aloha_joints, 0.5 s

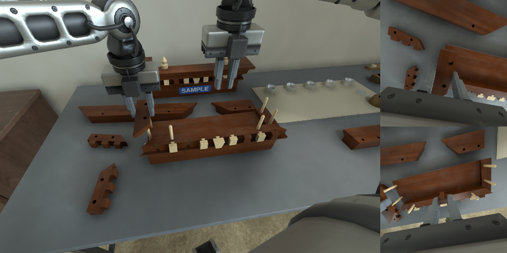R joints 119 57 -102 109 -72 96 67, 401 -250 1016, 0 0 -100, -26 -97 0, 19. L joints 104 2 -99 74 -74 86 55, 456 -49 951, 0 0 -100, -26 -97 0, 35. Torso joints 352. Base. Head -24 46. Camera 114 -33 1226, 64 -28 -72, -41 -91 0
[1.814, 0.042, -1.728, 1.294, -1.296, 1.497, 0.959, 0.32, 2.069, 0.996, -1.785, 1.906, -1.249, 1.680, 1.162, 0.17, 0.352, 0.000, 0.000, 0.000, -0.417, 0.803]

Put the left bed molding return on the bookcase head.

[1.791, 0.043, -1.743, 1.294, -1.313, 1.476, 0.955, 0.00, 2.069, 0.995, -1.785, 1.905, -1.249, 1.680, 1.162, 0.00, 0.352, 0.000, 0.000, 0.000, -0.416, 0.803]
